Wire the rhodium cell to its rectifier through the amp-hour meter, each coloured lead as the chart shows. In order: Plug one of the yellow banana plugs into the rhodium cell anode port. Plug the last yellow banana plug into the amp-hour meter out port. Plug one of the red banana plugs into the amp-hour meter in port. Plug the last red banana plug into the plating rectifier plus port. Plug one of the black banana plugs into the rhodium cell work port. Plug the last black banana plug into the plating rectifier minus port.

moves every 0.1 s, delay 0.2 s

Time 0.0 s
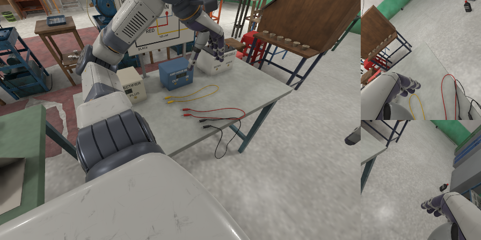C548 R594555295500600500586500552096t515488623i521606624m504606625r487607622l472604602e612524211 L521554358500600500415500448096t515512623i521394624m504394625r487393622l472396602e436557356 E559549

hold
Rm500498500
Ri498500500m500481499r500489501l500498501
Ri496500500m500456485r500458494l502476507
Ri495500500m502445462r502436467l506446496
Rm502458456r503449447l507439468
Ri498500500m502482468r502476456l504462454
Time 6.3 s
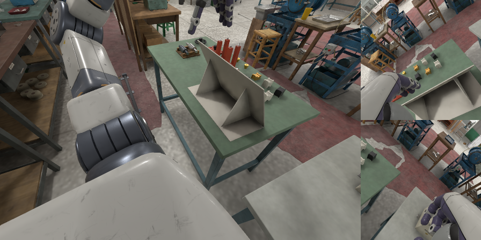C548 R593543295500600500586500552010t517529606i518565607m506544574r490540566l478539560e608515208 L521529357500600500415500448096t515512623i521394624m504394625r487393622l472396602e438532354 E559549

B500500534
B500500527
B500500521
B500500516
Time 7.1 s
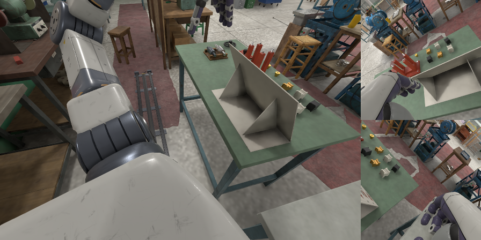C548 R593543295500600500586500552010t517529606i518565607m506544574r490540566l478539560e608515210 L521529357500600500415500448096t515512623i521394624m504394625r487393622l472396602e436532353 E559549

E495499
E479495
E455490
E426483
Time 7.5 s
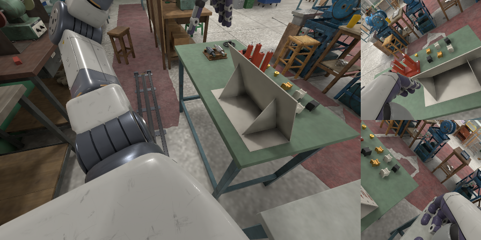C548 R593543296500600500585500553010t517529606i518565607m506544574r490540566l478539560e609515211 L519529358500600500415500447096t515512623i521394624m504394625r487393622l472396602e434532353 E558549

E399477
E374472
E354467
E339464
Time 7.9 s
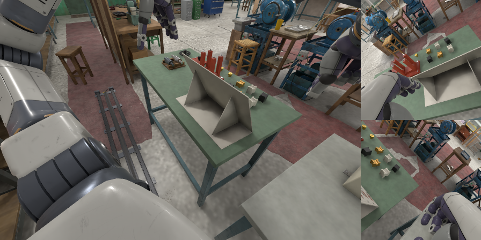C544 R567544321500600500564500577010t517529606i518565607m506544574r490540566l478539560e609517245 L478530356500600500436500423096t515512623i521394624m504394625r487393622l472396602e399533324 E540545

E330462
E327461
E331462
E341464
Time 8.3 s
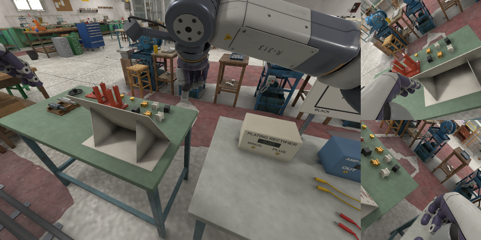C535 R494548340500600500500500600010t517529606i518565607m506544574r490540566l478539560e575520309 L403534310500600500500500400096t515512623i521394624m504394625r487393622l472396602e363536235 E500536

E358468
E380473
E405479
E434485
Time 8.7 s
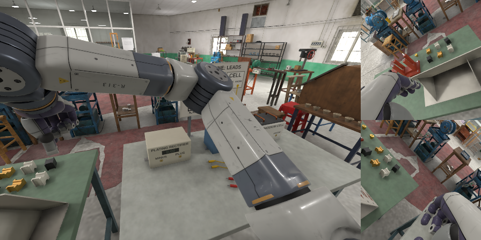C526 R426551309500600500437500578010t517529606i518565607m506544574r490540566l478539560e508523336 L374537229500600500563500422096t515512623i521394624m504394625r487393622l472396602e389540145 E462527

hold
hold
hold
hold
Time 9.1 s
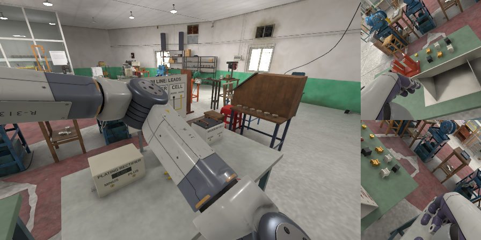C523 R406552284500600500418500557010t517529606i518565607m506544574r490540566l478539560e478525333 L378539193500600500582500443096t515512623i521394624m504394625r487393622l472396602e417541116 E445523

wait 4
R500501499499500500500
R501502498497501500500
R502503495493502500500e503500503
R503504493490502500500e506498504
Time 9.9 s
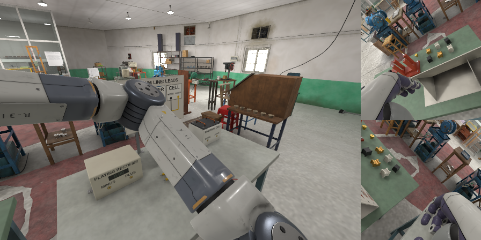C523 R405553283500600499417501556010t517529606i518565607m506544574r490540566l478539560e477525333 L379539192500600500583500444096t515512623i521394624m504394625r487393622l472396602e418541116 E445523

R504505490487503500500e508499506
R505505487483505499500e508501507
R507505485479506499500e509502509
R508504483475508498500e512502511
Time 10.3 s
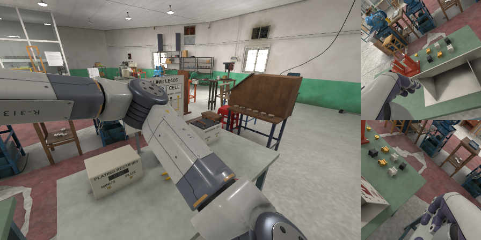C523 R407554279500599484420509559010t517529606i518565607m506544574r490540566l478539560e479525334 L379539192500600500583500444096t515512623i521394624m504394625r487393622l472396602e418541116 E445523

R510502480472510497500e514502512
R512498478469512495500e515502512
R513495477466514493500e517503513
R513490476462517491500e519504514
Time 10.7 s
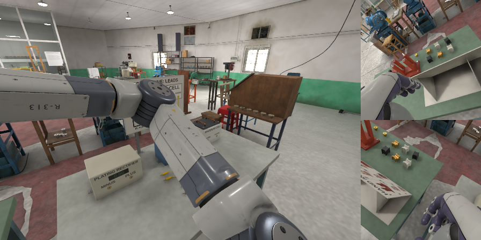C523 R410555271499587451428533561010t517529606i518565607m506544574r490540566l478539560e483526338 L379539192500600500583500444096t515512623i521394624m504394625r487393622l472396602e418541115 E445523

R513484478459520488500e520504514
R513478480456522485500e522505515
R512472484454524482500e524505515
R510467488452525478500e525506515
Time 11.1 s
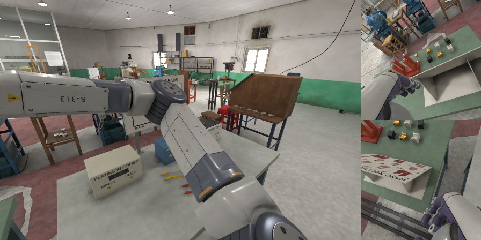C523 R415549260492552415449571548011t517529606i518565607m506544574r490540566l478539560e490526343 L379539192500600500583500444096t515512623i521394624m504394625r487393622l472396602e418541116 E445523

R506463495450527474500e526506514
R503460504448528470500e527508514
R499459514446528467500e528510514
R496460523444527465500e530510513
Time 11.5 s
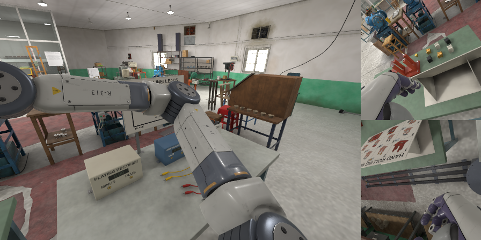C523 R417534256465497406488599501011t517529606i518565607m506544574r490540566l478539560e500528349 L379539192500600500583500444096t515512623i521394624m504394625r487393622l472396602e418541116 E445523

R493464533442526463500e531511512
R491467544441526462500e532512511
R490473555439525461500e533513510
R490480565438524463500e534513509
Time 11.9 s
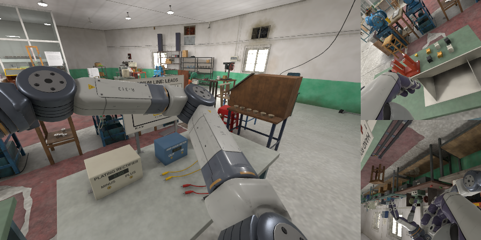C523 R414517267424465445519568430011t517529606i518565607m506544574r490540566l478539560e511531354 L379539192500600500583500444096t515512623i521394624m504394625r487393622l472396602e418541116 E445523

R492488573438524466500
R496495582438525469500
R501503587439525472500
R508511590440525476500
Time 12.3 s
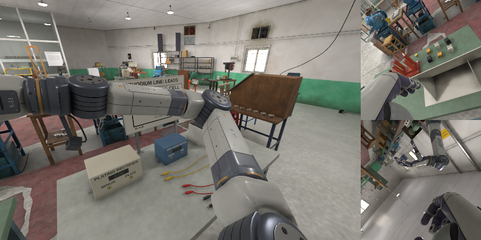C523 R409511295401488498504484401011t517529606i518565607m506544574r490540566l478539560e524536357 L379539192500600500583500444096t515512623i521394624m504394625r487393622l472396602e418541116 E445523

R516518590443526478500e537517500
R524525588445526480500e538517498
R531531582448525482500
R537536576451524484500
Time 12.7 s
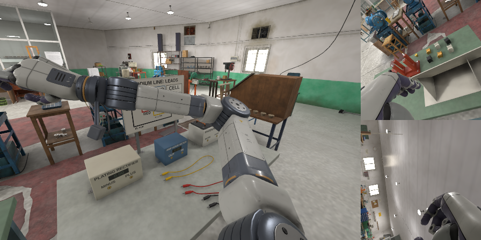C523 R413518332409534523459425449011t517529606i518565607m506544574r490540566l478539560e540541358 L379539192500600500583500444096t515512623i521394624m504394625r487393622l472396602e418541116 E445523

R543540569453524485500
R549543563456523485500
R554545556461521486500
R558546550465520486500
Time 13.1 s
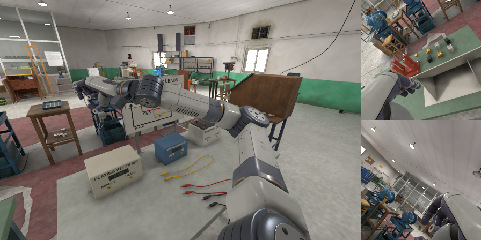C523 R429534361427567515436426520011t517529606i518565607m506544574r490540566l478539560e555548356 L379539192500600500583500444096t515512623i521394624m504394625r487393622l472396602e418541116 E445523

R562546544469518485500
R565545540473515485500
R564543535478511486500
R561538528482508487500
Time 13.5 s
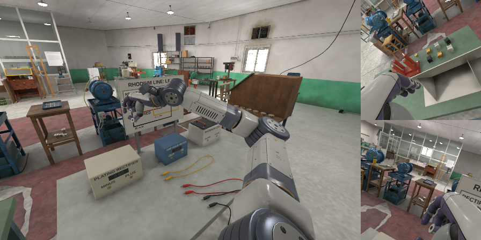C523 R453553380444583496436460566011t517529606i518565607m506544574r490540566l478539560e568556352 L379539192500600500583500444096t515512623i521394624m504394625r487393622l472396602e418541116 E445523

R555533521485505489500
R549528515488503491500
R541522510491502493500
R533517507493501495500e509509491
